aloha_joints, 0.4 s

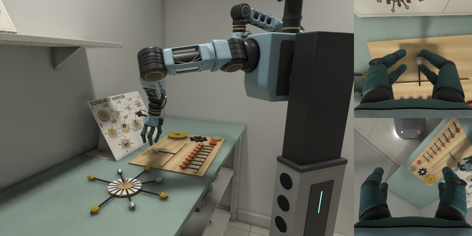R joints 114 10 -77 99 116 -102 5, 323 39 443, 0 0 -100, 0 100 0, 112, tips 19 -66 131, 19 66 131, -19 66 131, -19 -66 131. L joints 60 83 -90 105 -113 59 -15, 407 442 75, 12 12 -99, 69 -72 0, 26, tips 18 22 131, 19 -21 131, -19 -22 131, -19 22 131. Torso joints 763. Base. Camera -693 732 464, 91 -35 -24, -36 -93 1
[1.046, 1.444, -1.570, 1.836, -1.979, 1.037, -0.270, 0.24, 0.018, 0.022, 0.131, 0.019, -0.021, 0.131, -0.019, -0.022, 0.131, -0.019, 0.022, 0.131, 1.983, 0.179, -1.338, 1.735, 2.031, -1.785, 0.084, 1.00, 0.019, -0.066, 0.131, 0.019, 0.066, 0.131, -0.019, 0.066, 0.131, -0.019, -0.066, 0.131, 0.763, 0.000, 0.000, 0.000]

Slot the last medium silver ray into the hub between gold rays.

[1.128, 1.380, -1.654, 1.814, -1.988, 1.059, -0.162, 0.24, 0.018, 0.022, 0.131, 0.019, -0.021, 0.131, -0.019, -0.022, 0.131, -0.019, 0.022, 0.131, 1.981, 0.179, -1.340, 1.737, 2.030, -1.783, 0.085, 1.00, 0.019, -0.066, 0.131, 0.019, 0.066, 0.131, -0.019, 0.066, 0.131, -0.019, -0.066, 0.131, 0.764, 0.000, 0.000, 0.000]
